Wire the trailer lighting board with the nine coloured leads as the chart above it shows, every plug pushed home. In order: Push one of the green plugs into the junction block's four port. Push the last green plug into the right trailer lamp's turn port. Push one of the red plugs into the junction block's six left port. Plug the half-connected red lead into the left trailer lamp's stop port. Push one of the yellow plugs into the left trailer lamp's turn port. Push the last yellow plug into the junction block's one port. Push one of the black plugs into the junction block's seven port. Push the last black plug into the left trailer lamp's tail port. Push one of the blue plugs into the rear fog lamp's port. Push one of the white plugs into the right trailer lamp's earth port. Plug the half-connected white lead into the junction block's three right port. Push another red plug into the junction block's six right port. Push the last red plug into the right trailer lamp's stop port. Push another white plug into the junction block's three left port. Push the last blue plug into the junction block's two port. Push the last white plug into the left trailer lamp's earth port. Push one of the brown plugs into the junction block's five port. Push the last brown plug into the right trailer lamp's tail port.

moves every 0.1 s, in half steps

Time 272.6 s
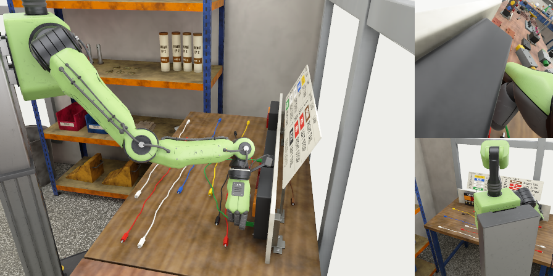C526 R525664442505600508480508402000t515540606i519556608m507545563r490543556e455605454

hold
hold
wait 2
R508498499500498500500
R502500500500498502500t504512493i502487492
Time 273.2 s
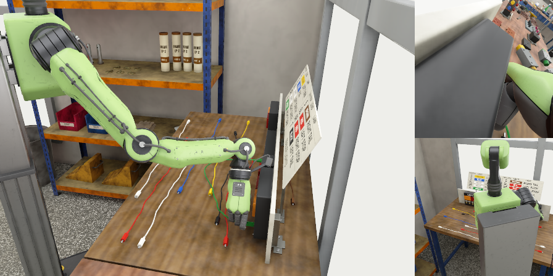C526 R525664442505600508480508402000t515540606i519556608m507545563r490543556e455605454

R500500500t503508495i501491494m500500502r500499502
R498500502t502500498i500499497m500499507r500499505
Rt502495500i500504499m500499507r500497509
R500500502500500500500t502494500i500505500
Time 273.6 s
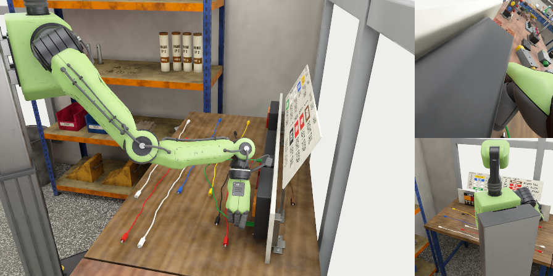C526 R525664442504600507480508402000t517539605i519556607m507544569r490542561e455605454

Rt501494501i499505501r500499505
Rt500497501i499502501m500500505r500500502
hold
Rm500500502
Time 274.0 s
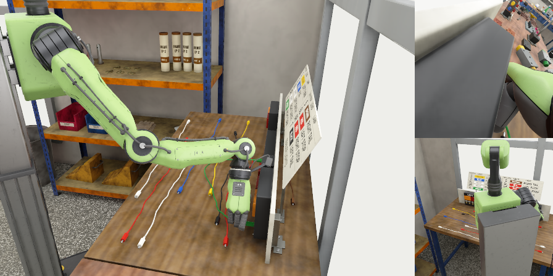C526 R525664443504600507480508402004t518533607i518561608m507543574r490540566e455605454

Rm500500501
R498498500t500501500
hold
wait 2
R490484503498500502500t500504500i501494500
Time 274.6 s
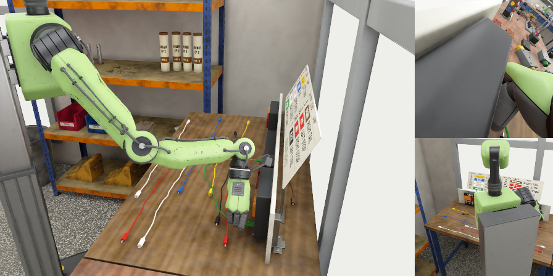C526 R525664442504600507480508402003t518534607i518561608m507543574r490540566e454605453

R481466507494502502500
R471452510492500495500i501494500
R467448512491496491500i501494499
R473462510493494487500t500501499
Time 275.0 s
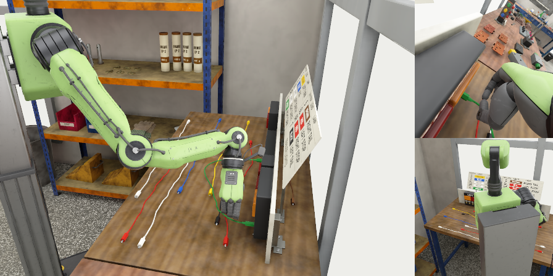C526 R520655444507600502481503402000t518538607i519554608m507543574r490540566e449608449

R485482507495492486500t500502500
R494496504t500504500i500499500
Rt500504500
R502500500500500500500t500501499i500498499
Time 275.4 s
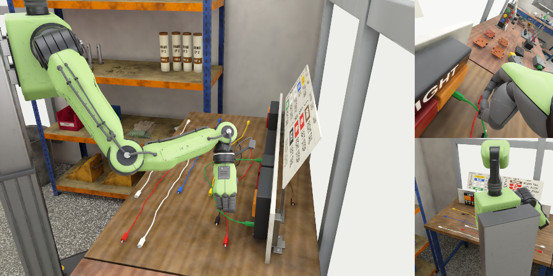C526 R518652445514599500485502401000t518540607i519552608m507543574r490540566e445609445

Rt500502498i500497498m500500498r500500498
Rm500500497r500500497 B500500501
Rm500500497r500500497 B500500508
Rm500500497r500500497 B500500519
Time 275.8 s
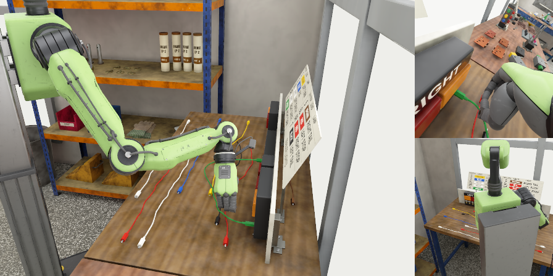C526 R519652447514599501486502401000t517540606i519551608m507543572r490540563e446609446

R500500502m500500497r500501498 B500500524
R500500504r500501498 B500500517
hold
R498500498m499500499
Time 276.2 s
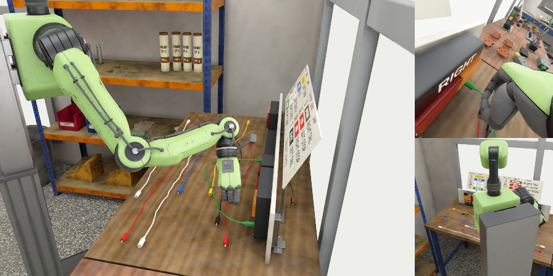C526 R521652454514599501490502400000t517540606i519551608m507544569r490541561e449609450

hold
Rm500500499
hold
hold
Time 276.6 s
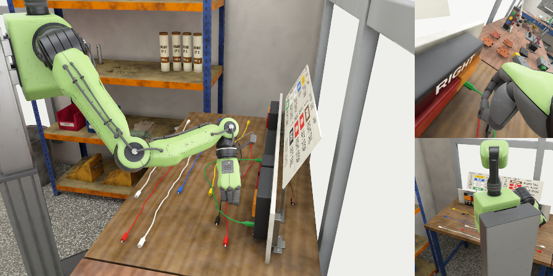C526 R521652453514599501490502401000t517540606i519551608m507544568r490541561e448609449

hold
R491506489497496494500t500501499
R483514476493492489500
R469526456489492489500
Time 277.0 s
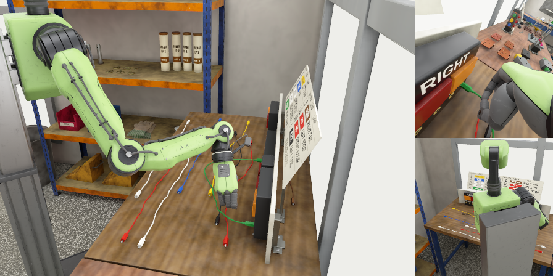C526 R519654449519598499494500400000t517539606i519551608m507544568r490541561e445609446

R461534443489492491500i501499499
R455542438489490493500
R459544440491490493500
R469538458495490493500
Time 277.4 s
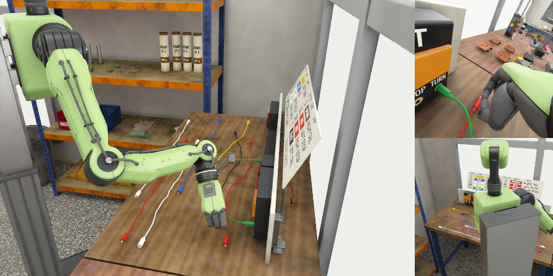C526 R510663437524597493501492400000t517539606i520551607m507544568r490541561e434608433

R481530475499490494500i500498499
R491516491501492496500
R498506498
hold
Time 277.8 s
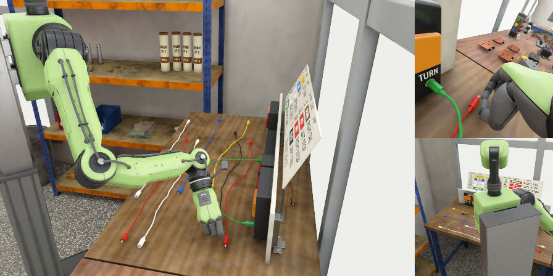C526 R509666435527596494505493400000t517539606i520551607m507544568r490541561e430607429

hold
hold
hold
R515504508501498508500
R532510520502496516500
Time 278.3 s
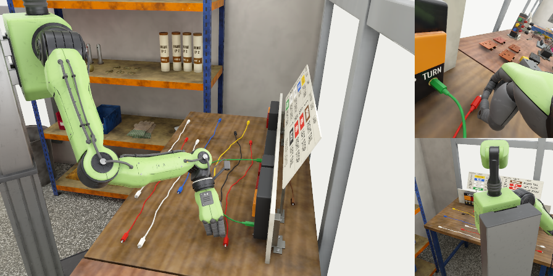C526 R511667436523597495506493400000t517539606i520551607m507544568r490541561e431608431

R544512534505494523500
R542516538507492525500t501502499
R527524526506492517500i500498499
R507530511505496507500t501507497i501493497
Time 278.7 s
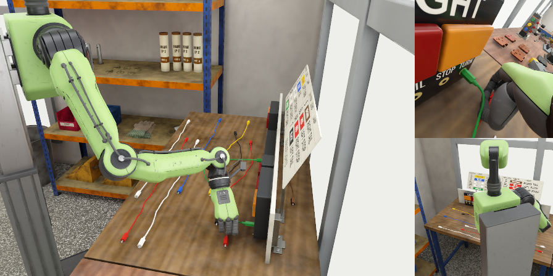C526 R517672442509600500512499401000t518539606i520551607m507544568r490541561e440611443

R490526503t502511494i502489494m500500499r500500499
R482514502t502513493i502488492m500500497r500501497
R477506505500500500500i501489492
R475502507i502489492m500500497r500501497
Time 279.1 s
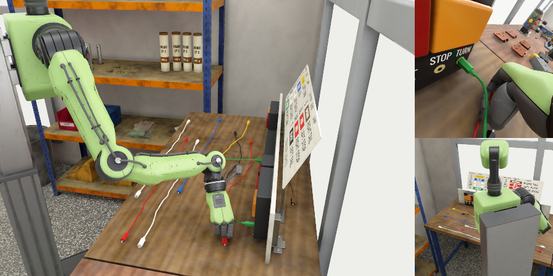C526 R513674443509600501512500401000t517540606i519550607m507544565r490542558e438612443

R481500506m500501498
Rm500501498r500501498
hold
Rm500501499
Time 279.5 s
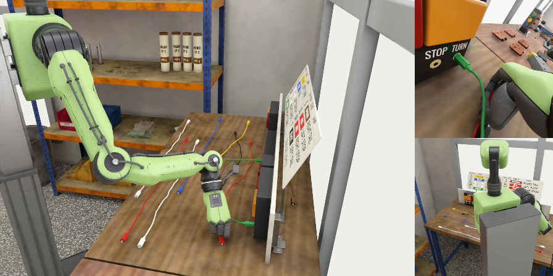C526 R512674443509600501512499401000t517540606i520550607m507545563r490543556e436613442

R500500500
hold
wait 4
R500484498499510496500t502512493i502490493
R498468498497522492500t501503498i500499497m500499504r500498503
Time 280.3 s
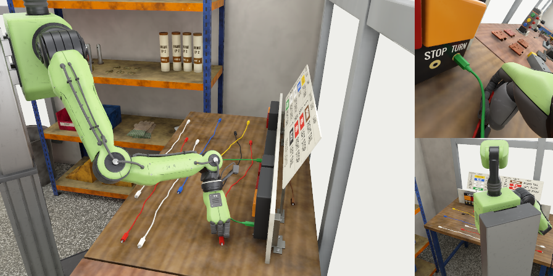C526 R512673443510599500509499400000t517540606i520550607m507545563r490543556e436612442

R496458498498534486500t500493500i498512500m500499506r500499506
R492458497496544481500t500487500i498517500m499499510r500498509
R486468496497550477500t500487501i498515501r500498507
R485482494497552477500t500491502
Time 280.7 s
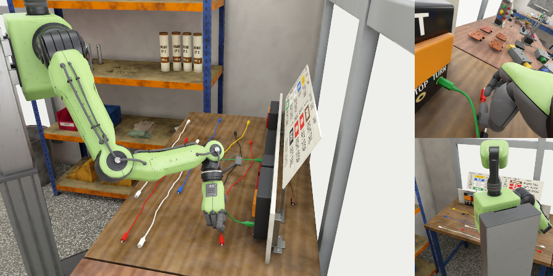C526 R511665442522597493479498402010t517530606i518565607m506544572r490541564e438612442

R485494494499554478500t500497500m500500502
R487502494497554479500r500500501
R488508497496552481500
R492508499496548483500
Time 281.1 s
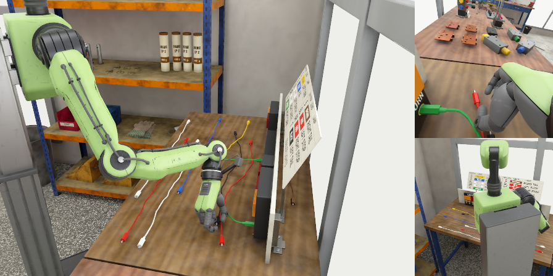C526 R508665441532593481443502418014t517527606i517568608m506544574r490540566e440613445

R494508499498538488500
R496506499497528494500
R496504499498514498500
hold
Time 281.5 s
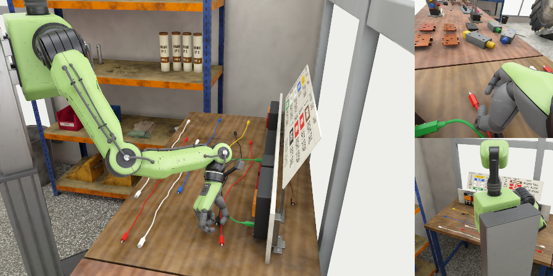C526 R507666440533590472427505432014t517527606i517568608m506544574r490540566e442613449

R500500500500500500500
hold
hold
R504510497501500506500t500501500i500499500
R509520493503502510500
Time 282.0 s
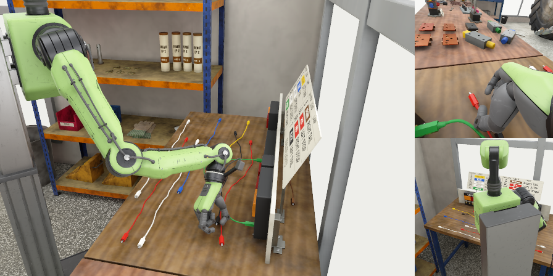C526 R508667440531591472427504432014t517527606i517568608m506544574r490540566e443613450

R513528492504502515500
R511528491506502515500
R507526495505502511500
R502522496
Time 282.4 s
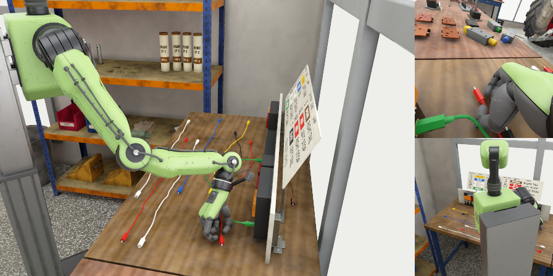C526 R509673438522594475426499433013t517527606i517567608m506544574r490540566e448611455

R500514500502500500500
hold
Rt500499501
Rt500503500i500496500
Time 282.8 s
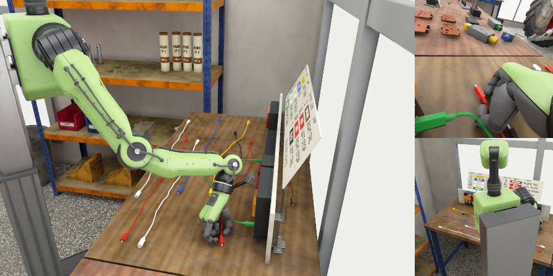C526 R509674438522595476426500433012t518528606i517567607m506544574r490540566e449611455

hold
Rt500501500i500498500
R498502498t500506498i501494497m500500498r500501498
Rt501511496i502490495m500500497r500500497
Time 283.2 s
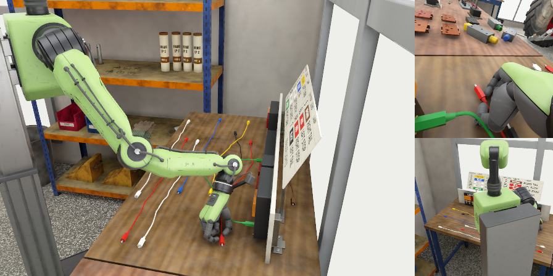C526 R509675438522595476426500433005t518532605i518562606m506544573r490541565e449611456

Rt501512496i502490495m500500497r500500497
Rt501507498i501494498m500500497r500500497
Rt500500501i500500502m500500497r500500497
Rt500498501m500500497r500500497
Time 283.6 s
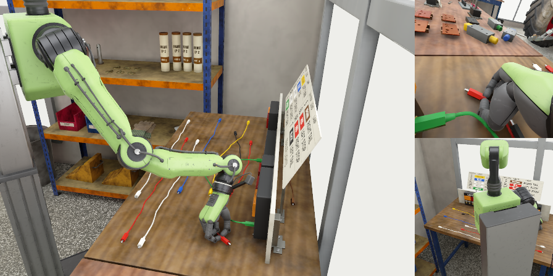C526 R509675438522595476426500433000t518538604i519557605m506544569r490540561e449611455

Rt500500501i500499501m500500497r500500497
Rt500502500i500497500m500500497r500501497
Rt500504500m500500497r500501497
Rt500504499m500500497
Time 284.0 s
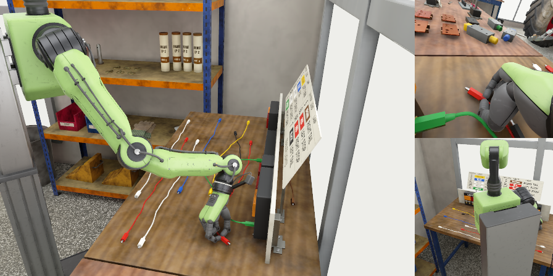C526 R509675438522595476426500433000t518538605i519556606m506544565r490541557e449611455

Ri500497499m500501498r500501498
R500502500m500501498
Rr500501499
Rt500504499r500501500
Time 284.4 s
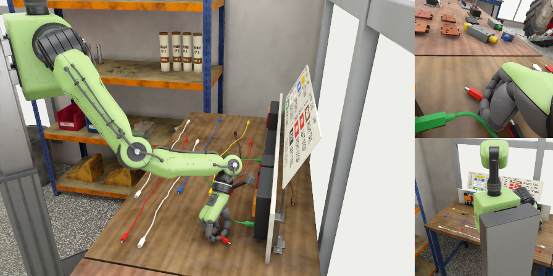C526 R509675438522595476426500433000t518539605i519556606m506545563r490542556e449611455

Rt501505498i501495498
Rt500505498
Rt500506497
Rt500507496i501493497
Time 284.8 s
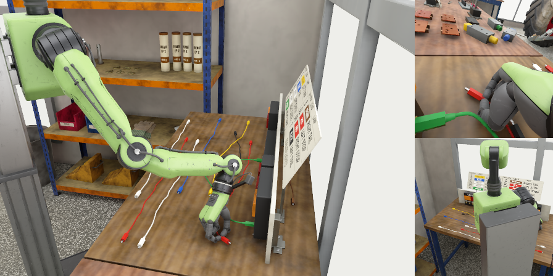C526 R509675438522595476426500433000t518539605i519555606m506545563r490543556e449611455

R500498500500498498500t501509495i502492496
R504482502499494496500t501510495i502491495
R509460509499490492500t501509496i501492496
R518442531502482486500t500505498i499495498r500500499
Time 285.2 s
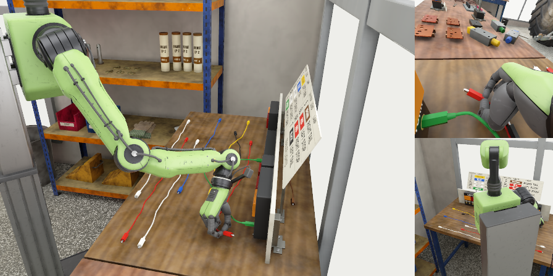C526 R511669440527593477430503429000t517540605i519555607m506545563r490543556e447611453

R523434553506476483500i500496498
R524440578512474483500
R523452592516476484500
R521466601520478484500t501506497i501494497
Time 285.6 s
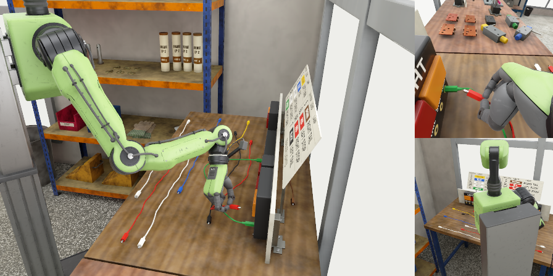C526 R517657457542590492445518419000t517539606i519555607m506545563r490543555e444613452

R519474603522480487500t501507496i501493496
R519482605523480491500t501505498i500495498
R519488607523482493500
R520492609523482493500
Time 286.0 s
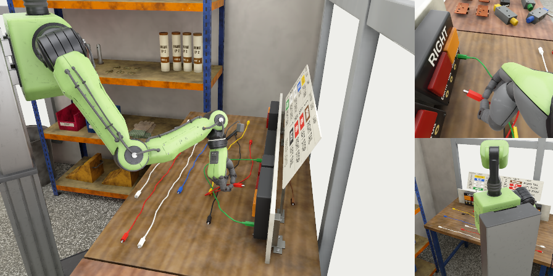C526 R521654480548587513458535416000t517539606i519555607m506545563r490543555e444616462

R518496609523484495500
R518500609523484497500
R520504609522484501500
R525512608520484503500
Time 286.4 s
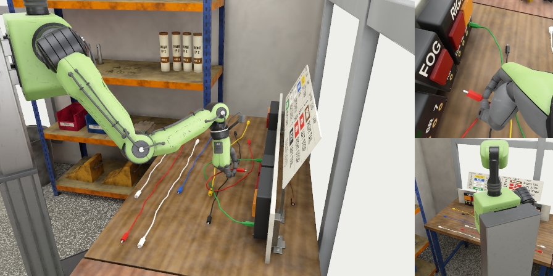C526 R525654504546583532468549419000t517539606i519555607m506545563r490543555e446617475

R527520606518484504500
R530532595515486506500t501506497i501494497
R533540577511488507500t501508496
R529540544505490507500t502509495i502492496
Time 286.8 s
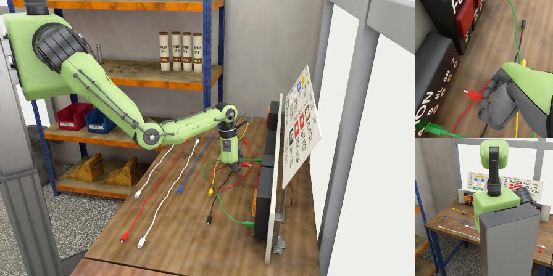C526 R531661522538581544474555421000t517539606i519555608m506545563r490543555e452612490

R520532517501494506500t502510494i502491495
R510518501t502511493i502490494
Rt502510494
Rt501506497i500494497
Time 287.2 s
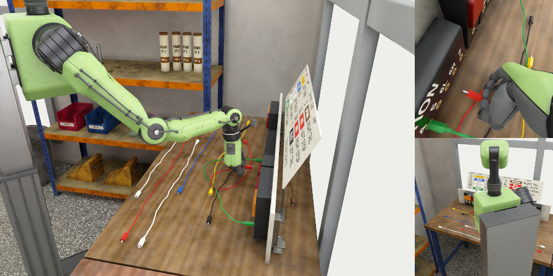C526 R533664523536582545474555420000t517539606i521554608m506545563r490543555e455609493

Ri499495497
R500500500
hold
hold
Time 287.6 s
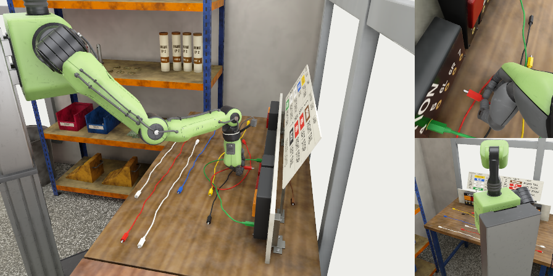C526 R533664523536582545474555420000t517539606i519555608m506545563r490543555e455609493

R510500499498496502500
R519500496497492506500
R523498495495490509500
R523498495495490509500
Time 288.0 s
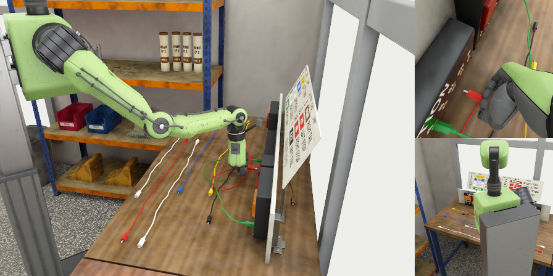C526 R537664522529585544476551418000t517539606i519555608m506545563r490543555e459605495

R519496494497490510500
R513496496497492508500
R510496497
R508498497500498500500
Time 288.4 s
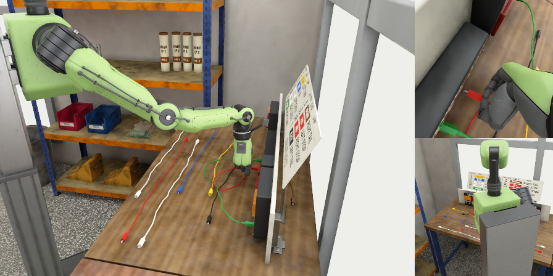C526 R539664521523586544477549416000t517539606i519555608m506545563r490543555e465599497

R508500497
R508500497
R508498497
R510498497
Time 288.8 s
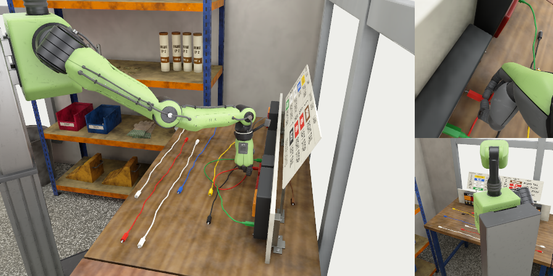C526 R541664521523586545478549416000t517539606i519555608m506545563r490543555e466597497

Rt502507496i502493497
Rt502508495i501492496
Rt503510495i502491495
Rt503511494i502490494
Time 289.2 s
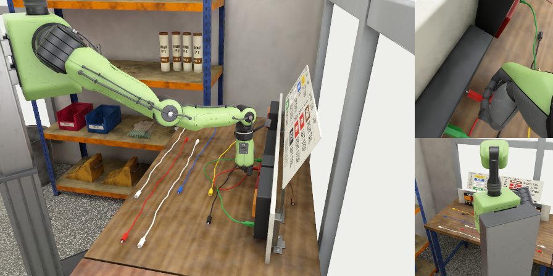C526 R541664521523586545478549416000t516539606i520555608m506545563r490543555e467596498

R506498499t503513493i502488493
R512496498
R518492498t502513492
R521494497501500496500
